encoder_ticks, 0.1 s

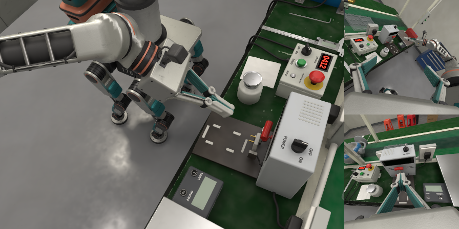R joints -45 82 49 134 -139 51 26, 561 -427 196, 79 17 -59, 20 -98 -2, 0. L joints 78 38 -48 143 -129 77 39, 406 -14 352, 29 -84 -46, -75 -50 44, 144. Torso joints 219. Camera 667 -760 731, -31 43 -85, 87 49 -7
1539,2979,2608,3572,463,2626,2347,0,2940,2476,1499,3679,583,2928,2493,144,219

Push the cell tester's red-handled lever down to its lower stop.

1531,3052,2522,3527,404,2504,2500,0,2940,2476,1499,3678,584,2927,2492,144,219
